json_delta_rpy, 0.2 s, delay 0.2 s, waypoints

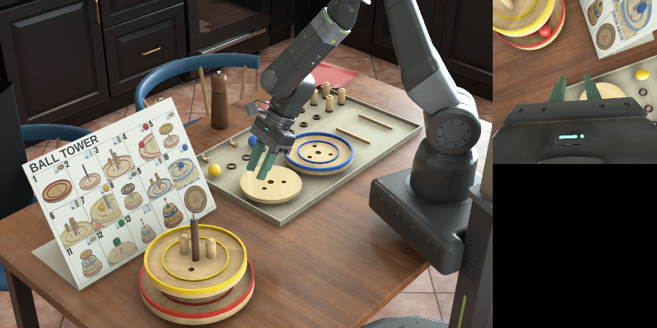R 286 372 141, -4 46 -89, 100 8 0, 36. Base. Camera -1066 1063 1152, 75 -37 -55, -44 -90 -1

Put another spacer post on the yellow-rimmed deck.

{"arm": {"position": {"x": 98.8, "y": -115.9, "z": -10.0}, "rotation": {"roll": -0.3, "pitch": 0.1, "yaw": -10.3}}, "base": {"forward": 0.4, "left": -0.3, "turn_left": 0.0}}
